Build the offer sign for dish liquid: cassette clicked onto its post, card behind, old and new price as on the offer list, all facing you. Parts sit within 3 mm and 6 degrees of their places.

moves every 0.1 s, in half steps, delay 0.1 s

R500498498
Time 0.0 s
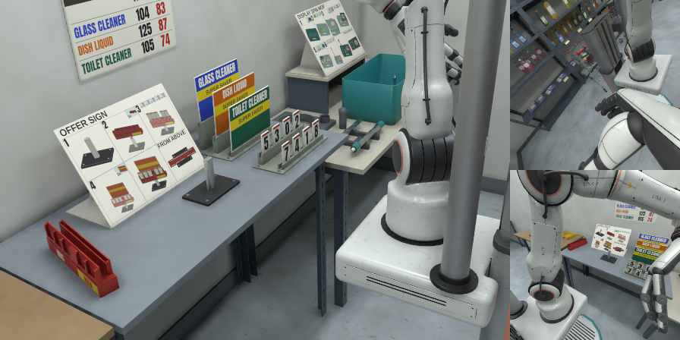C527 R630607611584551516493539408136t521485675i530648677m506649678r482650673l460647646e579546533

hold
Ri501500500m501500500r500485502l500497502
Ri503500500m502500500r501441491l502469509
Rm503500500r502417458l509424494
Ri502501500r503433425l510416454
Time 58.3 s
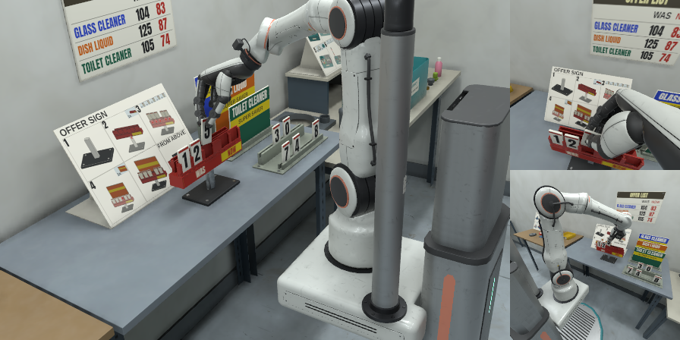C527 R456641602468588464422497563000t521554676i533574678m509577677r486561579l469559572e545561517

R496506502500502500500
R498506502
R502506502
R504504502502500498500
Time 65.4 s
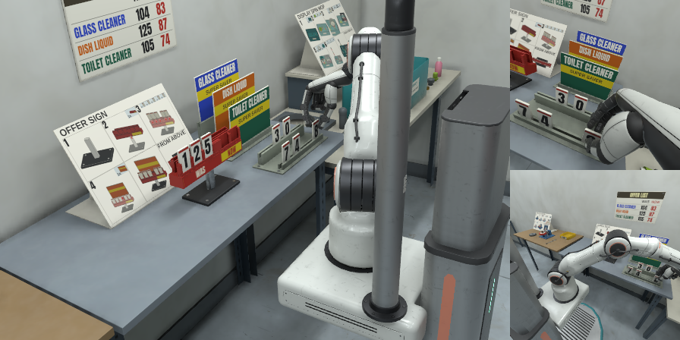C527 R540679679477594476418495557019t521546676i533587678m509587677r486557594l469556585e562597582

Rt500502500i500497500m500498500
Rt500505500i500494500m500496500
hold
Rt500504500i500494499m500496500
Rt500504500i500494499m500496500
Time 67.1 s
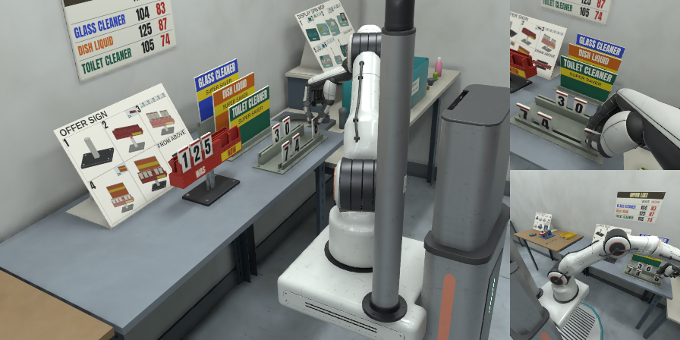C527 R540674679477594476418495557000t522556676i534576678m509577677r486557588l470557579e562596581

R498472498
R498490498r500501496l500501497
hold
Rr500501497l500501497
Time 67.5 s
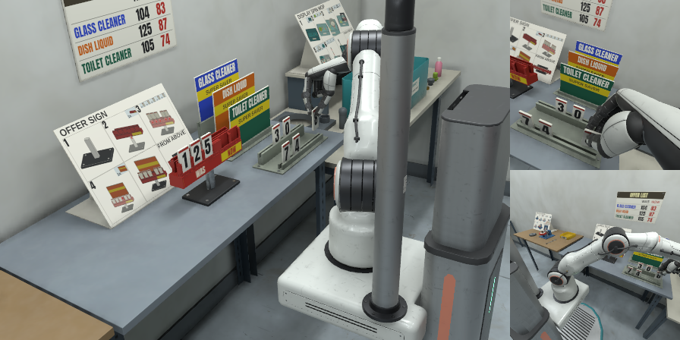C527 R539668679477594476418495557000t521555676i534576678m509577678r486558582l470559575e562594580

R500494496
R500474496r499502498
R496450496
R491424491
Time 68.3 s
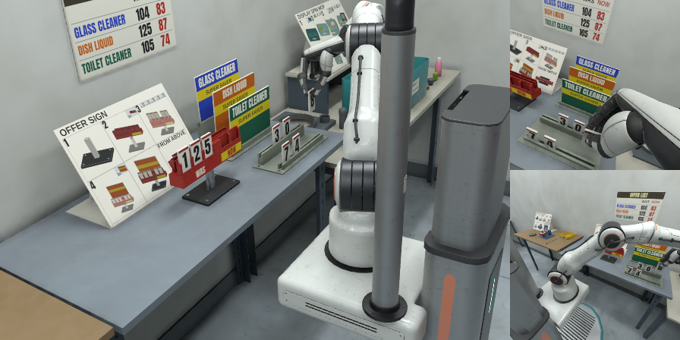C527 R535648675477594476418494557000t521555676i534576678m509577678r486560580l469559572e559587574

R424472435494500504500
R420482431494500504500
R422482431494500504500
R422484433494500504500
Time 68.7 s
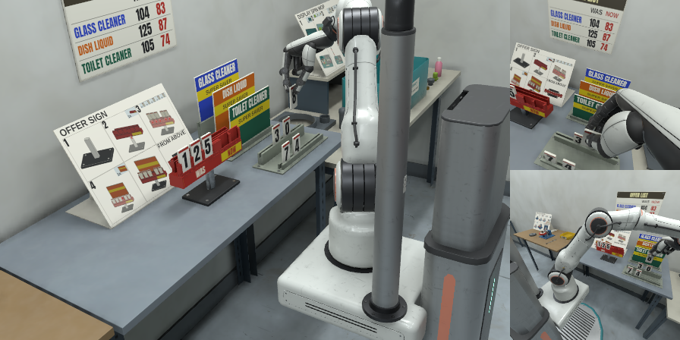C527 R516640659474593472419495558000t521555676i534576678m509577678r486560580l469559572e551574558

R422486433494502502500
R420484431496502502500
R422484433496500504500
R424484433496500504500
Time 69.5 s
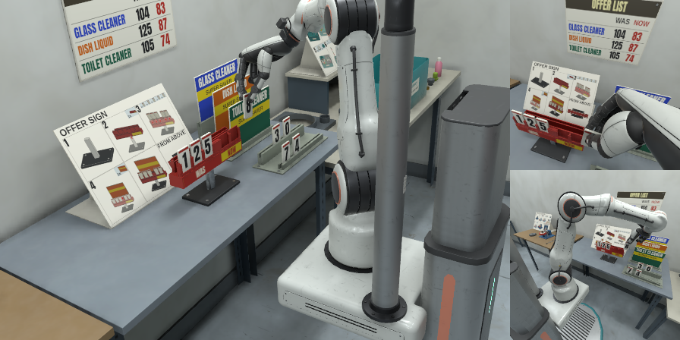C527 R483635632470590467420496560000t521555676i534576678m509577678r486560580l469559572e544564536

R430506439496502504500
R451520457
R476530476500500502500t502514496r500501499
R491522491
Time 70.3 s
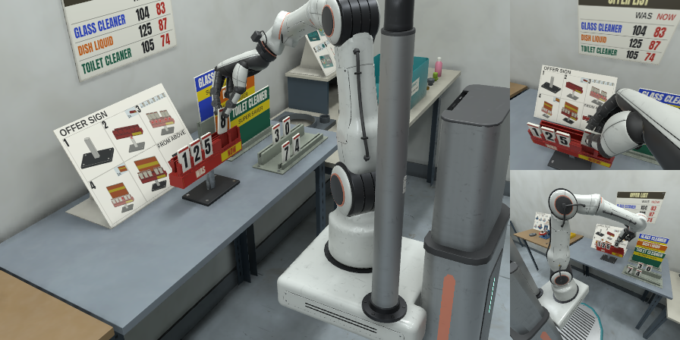C527 R467640618468588464421496561000t521555677i533575678m509577678r486561579l469559572e543562529

hold
hold
R502500500
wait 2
R502498498
hold
R500500498
R500506498500502498500
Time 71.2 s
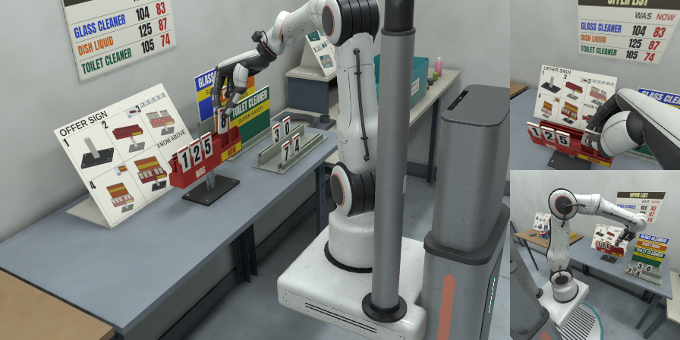C527 R467640618468588464421496561000t521555677i533575678m509577678r486561579l469559572e543562529

R498508500
R496508502
R496508502
R498506500
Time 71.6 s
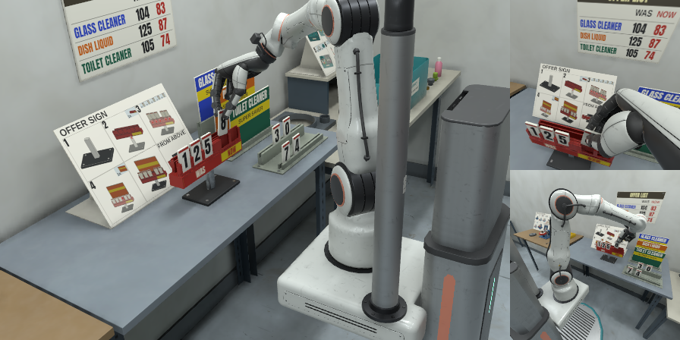C527 R467642619469588464421497562000t521555677i533575678m509577678r486561579l469559572e542562529

R500504500
R502504502
R502504500504500498500
R498502496508500495500
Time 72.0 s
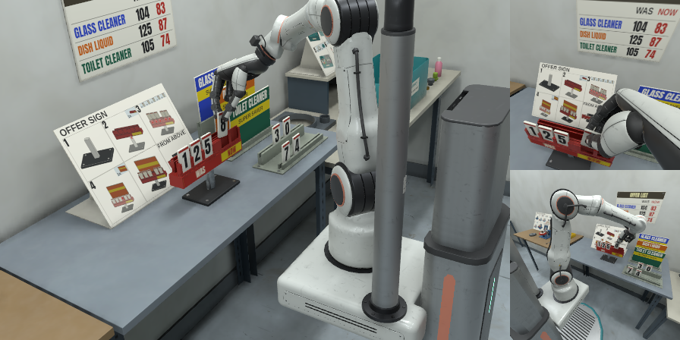C527 R467643619469588464421497562000t521555677i533576678m509577678r486561579l469559572e542562530

R497502492511500493500
R497502490513500493500
R497504490513500493500
R495504488513500493500
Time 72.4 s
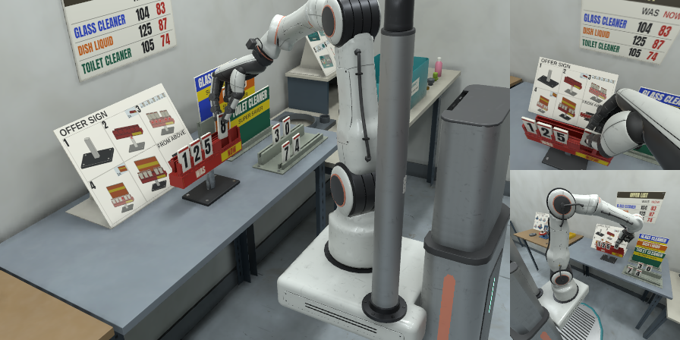C527 R466644618474592471421496561000t521555677i533575678m509577678r486561579l469559572e543562525

R497502490508500495500
R500500494504500498500
hold
R500500500
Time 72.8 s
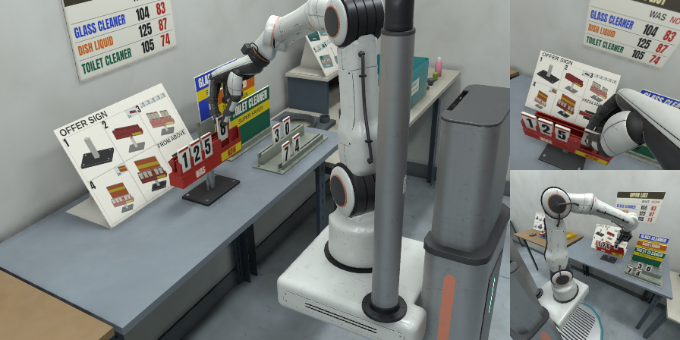C527 R466645617476594476421496561000t521555677i533575678m509577678r486561579l469559572e543561522

R500500500
hold
R502500498
R500514498
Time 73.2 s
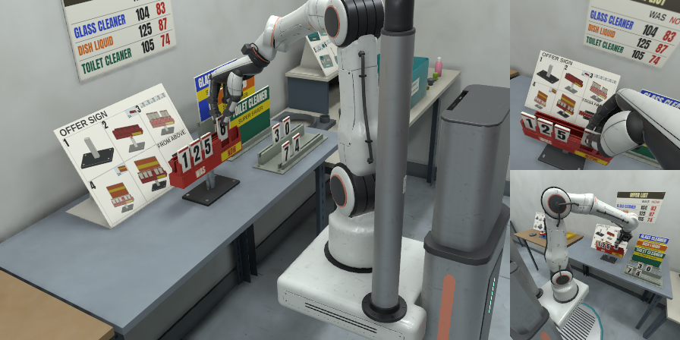C527 R465645617476594476421496561000t521555677i533575678m509577678r486561579l469559572e543561522

R500528498
R500532498
R502526500t502511497i499493498m499494497
R502514500t501504499i500497499m500498499
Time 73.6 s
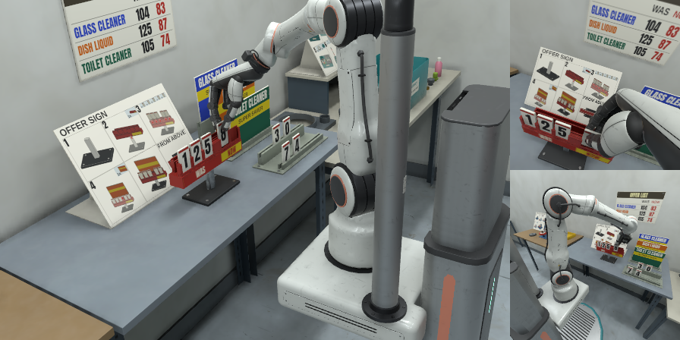C527 R465651617476594476421496561000t521555677i533575678m509577678r486561579l469559572e543561524

Rt500499500i500501500m500501500
Rt500499500
Rt500498500i499502500m500502500
R500500498t500498500i500502500m500503500
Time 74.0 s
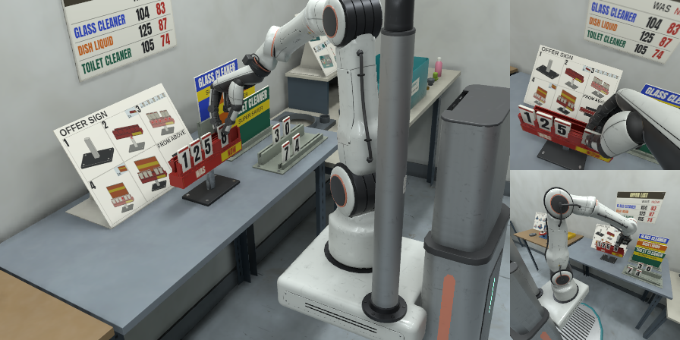C527 R466652617476594476421496561004t521553677i533577678m509579678r486561579l469559572e543561524

R500500498t500495500i500506500m500505500r500499501l500499501
Rt500496500i500506500r500499505l501498505
Rr500499505l500498504
Rt501500500r500498509l501498507
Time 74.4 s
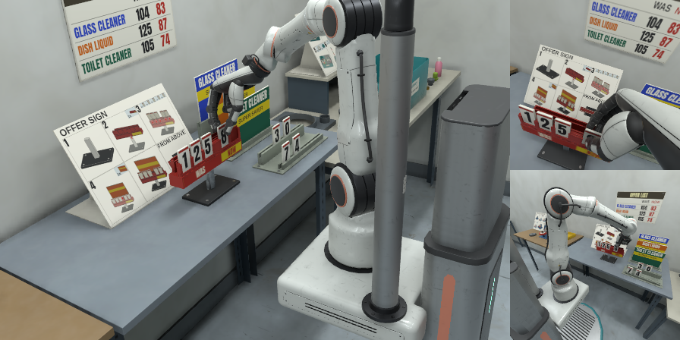C527 R465652617476594476421496561014t521548677i533584678m509584678r486559584l469557576e543561524

R500496500t501500500i500501500m500501500r500499506l500499505
R500480500t500497500i500503500m500503500r500500505l500500504
R504458500m500503500r500500503l501500502
R522444507r500500503l501500502
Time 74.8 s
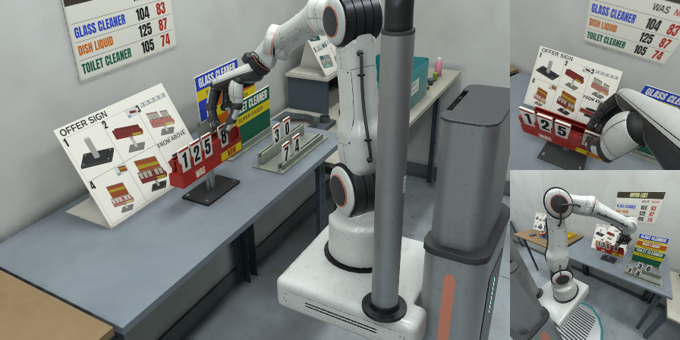C527 R465649617476594476421496561017t521547677i533586678m509586678r486558590l469557581e543561524

R543446517l501500502
R566474528500498498500r500499502l500499502
R580508535502496498500
R588526540
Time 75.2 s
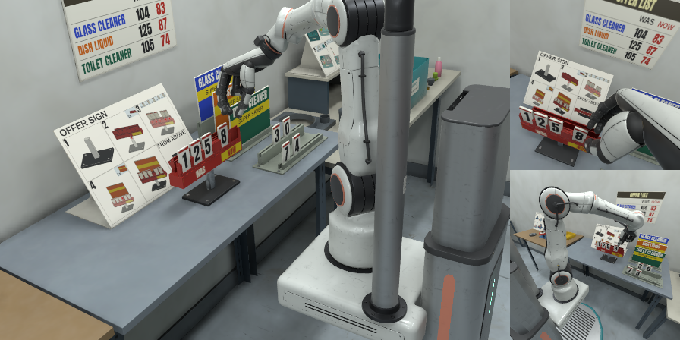C527 R479642622477595478420495560020t521546677i533587678m509587678r486557594l469555584e545561523

R592528540500496500500
R590526540502496498500
R590528540
R584538538502498498500
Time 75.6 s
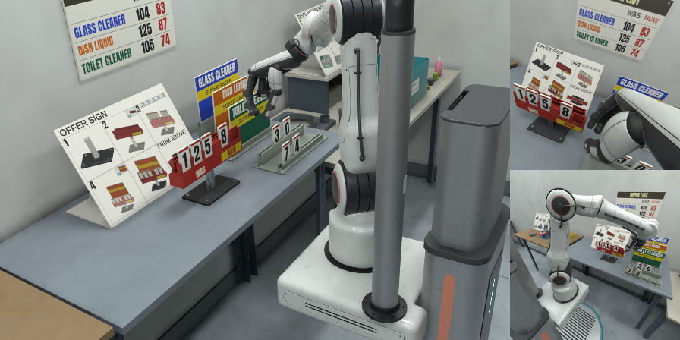C527 R496647630477595478419494559020t521546677i533587678m509587678r486557594l469555584e546562529

R576552533502496498500
R555570522
R533582514
R516572505
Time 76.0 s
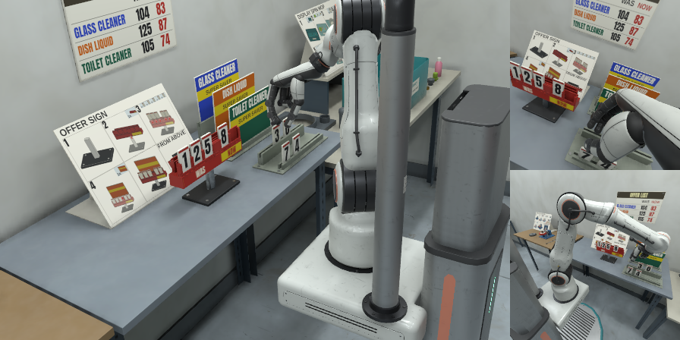C527 R510660637478595479418494557020t521546677i533587678m509587678r486557594l469555584e549565539

R508552501
R504526500
R500506498
hold
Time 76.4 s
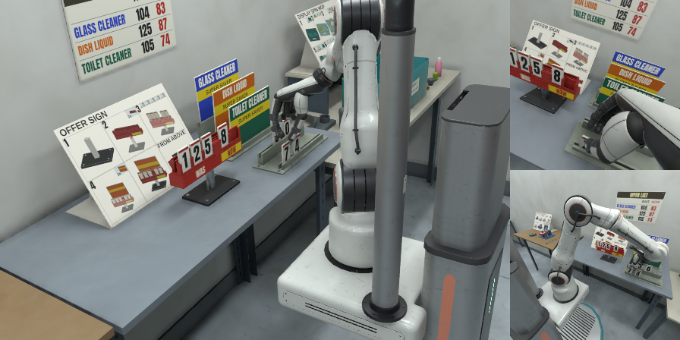C527 R512670638478595478418494557020t521546677i533587678m509587678r486557594l469555584e549567545

R498498498
hold
hold
R500518498
R500536500
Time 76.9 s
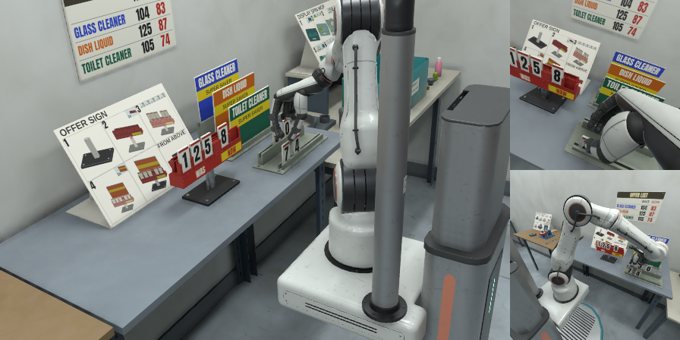C527 R512670638479595479418494557020t521546677i533587678m509587678r486557594l469555584e549567545

R500542500
R500534500
R500522498
hold
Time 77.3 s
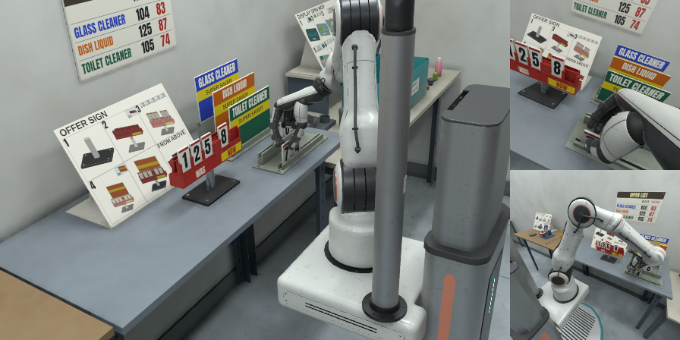C527 R512678638479595478418495557020t521546677i533587678m509587678r486557594l469555584e549568548

hold
Rt500504500i500497500m500497500
Rt500506500i500495500m500495500
Rt500506500i500494500m500495500
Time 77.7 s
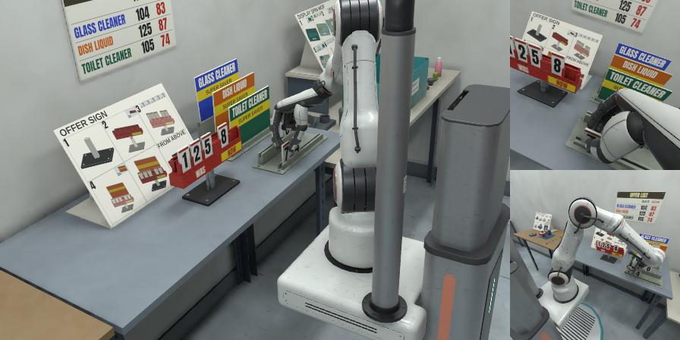C527 R512679638479595479418495557018t521546677i533586678m509586678r486557594l469555584e549568549

Rt500506500i500494500m500495500
Rt500506500i500494500m500495500
Rt500506500i500494500m500495500
R500494498t500501500i500496500m500495500
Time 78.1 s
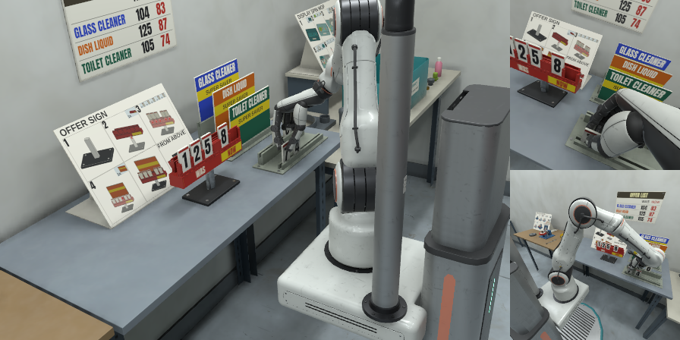C527 R512679638479595479418495557003t521554677i534578679m509579678r486557594l469555584e549568549

R500476498t501505498i500497499m500498499l501500500
R500456498t501512495i499495497m500497497r500501497l501501497
R500446498t502518494i498494497m499495497r500500496l501501496
R500452500i498493497m499493496r500500496
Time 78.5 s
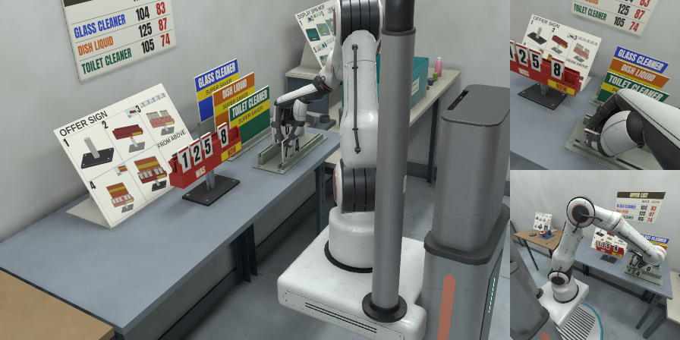C527 R512674638479595479418494557001t521555677i534576678m509578678r486557593l470556583e549567546

R500470500r500500496l501501496
Rr500500496
Rr500501496l500501497
Rr499501496l500501497
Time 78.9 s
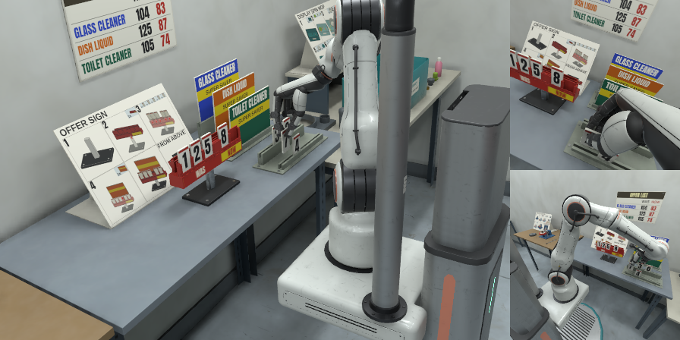C527 R512668638479595479418494557000t521556677i534577678m509578678r486557587l470557578e549566544

R498496498
R498478498r500501496l500501497
R496456498
R492432497r500501497l500501497
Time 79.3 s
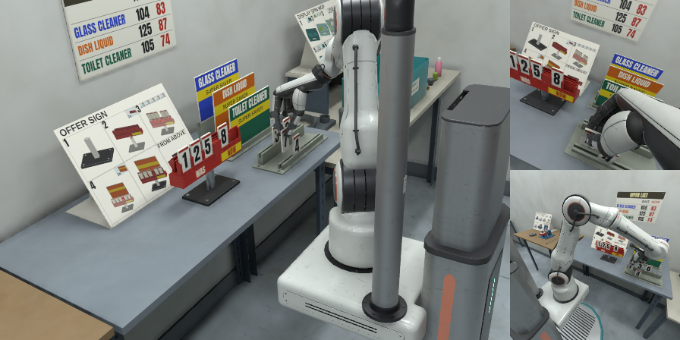C527 R512665638479595479418494557000t521556677i534577678m509578678r486559582l469559574e549566542

R484416495r499502498
R471414490498500502500
R455422485496500502500
R435434484492500505500
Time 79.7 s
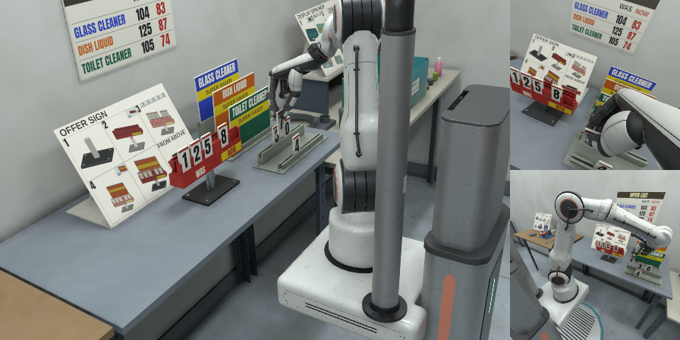C527 R508650637478595479418494557000t521556677i534577678m509578678r486560580l469559572e548564537

R423452481487502507500
R417464480487502507500
R413470478489502509500
R417484478491502509500
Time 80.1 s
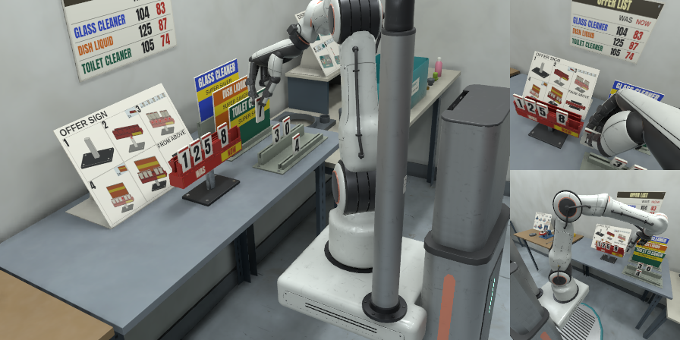C527 R492638633474592472419495558000t521556677i534577678m509578678r486560580l469559572e545563535

R423498479491502507500
R447516484
R472526492
R490520495
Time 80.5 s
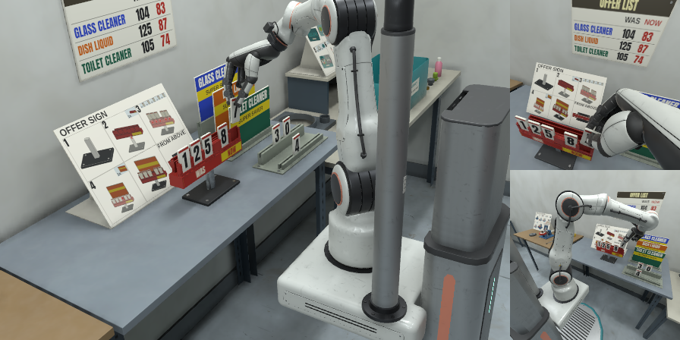C527 R475637629471590466420496559000t521556677i534577678m509578678r486560580l469559572e543564535

hold
hold
hold
R502500500
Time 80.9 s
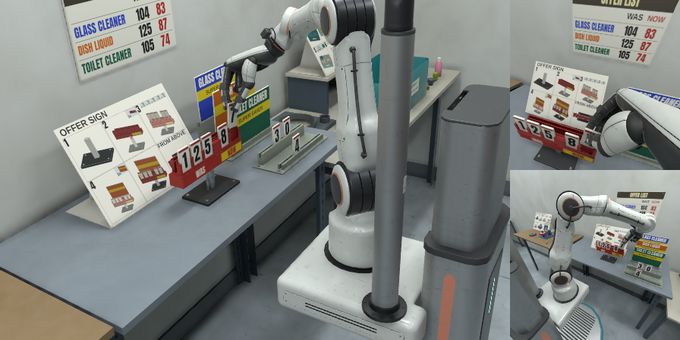C527 R474640628470589467420495560000t521556677i534577678m509578678r486560580l469559572e542564535

R502504500500502502500
R502508500
R500508500
R496508502
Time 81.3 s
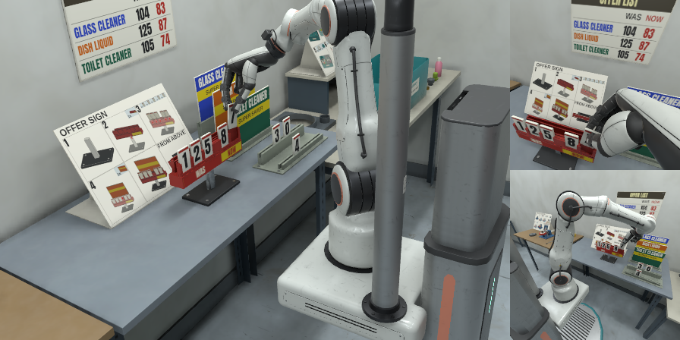C527 R474641628469589467420494560000t521556677i534577678m509578678r486560580l469559572e542564535

R496506502
R500506502
R502504502502500500500
R502504500504500498500
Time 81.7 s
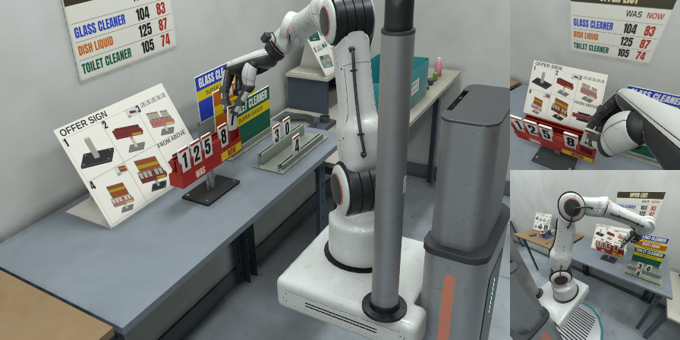C527 R473643629469589467420494560000t521556677i534577678m509578677r486560580l469559572e542564537

R500502496508500497500
R497502492510500495500
R497502490511500493500
R495504490513500493500
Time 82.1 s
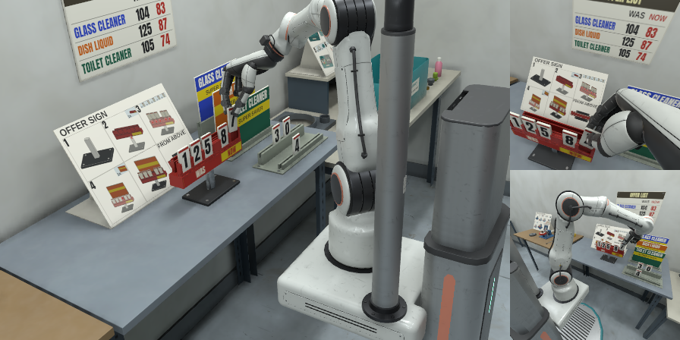C527 R473644629472592472420494560000t521556677i534577678m509578678r486560580l469559572e542563533

R495504490513500493500
R497504488510500495500
R499502492506500496500
hold
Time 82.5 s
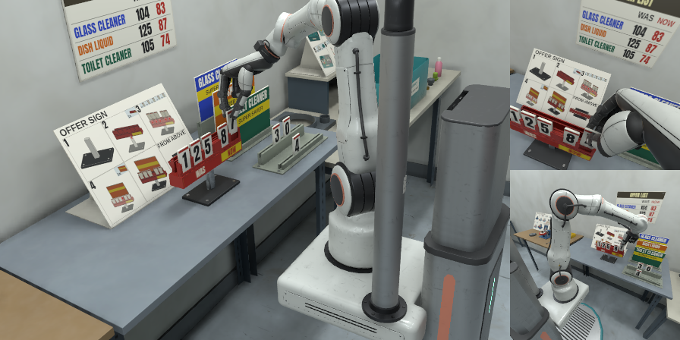C527 R472645627476595479420493560000t521556677i534577678m509578677r486560580l469559572e543562529

hold
R500514500
R500530500
R500534498
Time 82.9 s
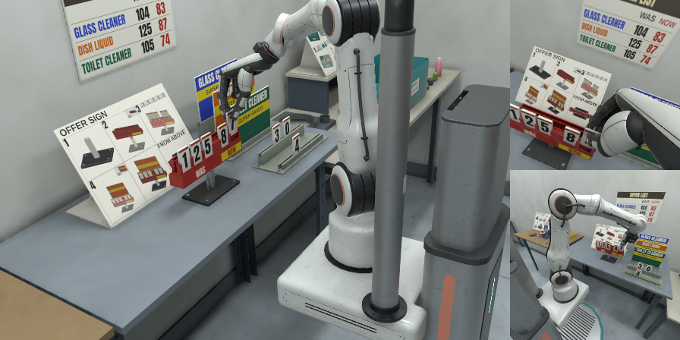C527 R472647627477595480420493560000t521556677i534577678m509578678r486560580l469559572e543562529

R502524498t501511496i498494498m500495498
R502514498t500504499i499498499m500498499
Rt500499500i500501500m500501500
Rt500499500
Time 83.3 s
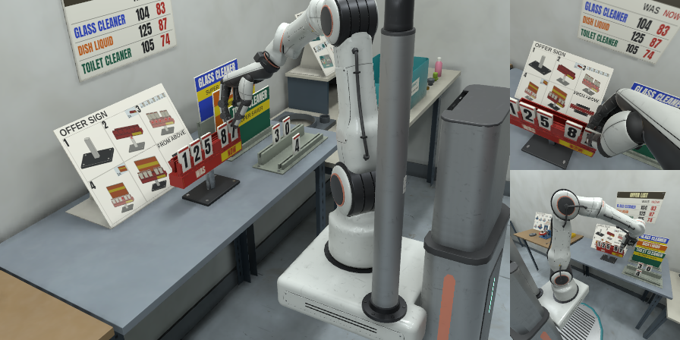C527 R472652627476595480420493560001t521555677i533577678m509578678r486560580l469559572e542563530

Rt500498500i500502500m500502500
Rt500498500i500502500m500503500
Rt500495500i500506500m500505500r500499502l500499502
Ri500505500r501496504
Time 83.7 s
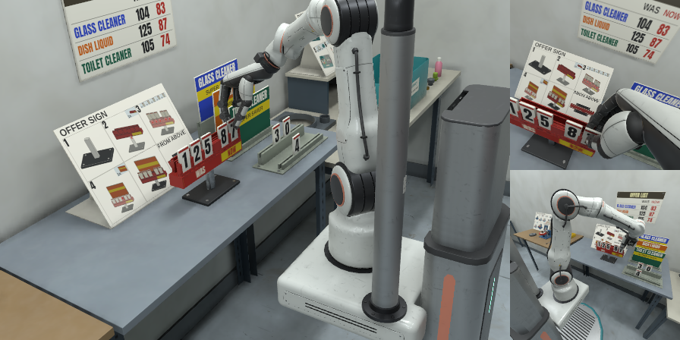C527 R473652627477595480420493560005t521553677i534580678m509581678r486560580l469559572e542563530

Ri500503500m500502500r500498508l501497507
Rr500499506l501498504
R500494500t500498500i500501500m500501500r500500504l501498507
R500474500r500500503l501499506
